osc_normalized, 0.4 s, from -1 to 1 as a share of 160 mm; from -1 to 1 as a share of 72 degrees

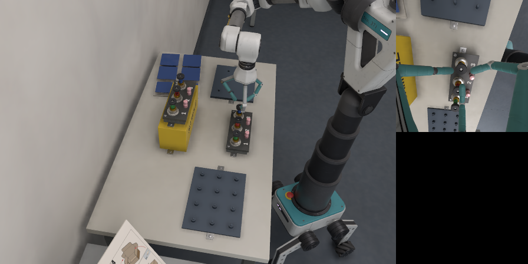R 348 -216 86, 0 0 -100, -61 79 0, 42, tips 0 -27 167, 24 14 167, -23 14 168. Base. Camera 886 683 1063, -25 -63 -74, -94 35 2

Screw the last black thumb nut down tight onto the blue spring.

[0.012, 0.197, 0.285, 0.003, -0.002, 0.526, 0.52, 0.000, 0.000, 0.000, 0.000, 0.000, 0.000, 0.000, 0.000, 0.000, 0.000, 0.000, 0.000]
